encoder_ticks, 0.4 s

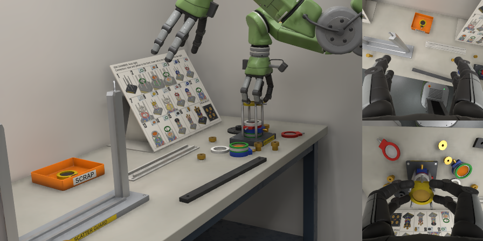R joints -9 -10 42 75 134 128 51, 487 -135 124, 7 1 -100, -4 100 0, 26, tips 18 -22 130, 18 20 130, -18 29 131, -18 -34 134. L joints 21 -35 80 90 134 136 -149, 469 321 348, 47 8 -88, 17 -98 0, 126, tips 18 74 147, 18 -74 147, -18 -74 147, -18 74 147. Torso joints 847. Base. Camera -234 1352 478, 55 -80 -23, -83 -55 -5
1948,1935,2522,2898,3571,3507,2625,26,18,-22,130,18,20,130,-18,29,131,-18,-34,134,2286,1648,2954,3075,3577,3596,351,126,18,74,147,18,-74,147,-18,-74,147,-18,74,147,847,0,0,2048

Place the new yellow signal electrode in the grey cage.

1947,1963,2434,2880,3645,3381,2700,11,18,-19,129,18,15,128,-18,19,127,-18,-23,131,2286,1648,2954,3075,3577,3596,351,126,18,74,147,18,-74,147,-18,-74,147,-18,74,147,848,0,0,2048
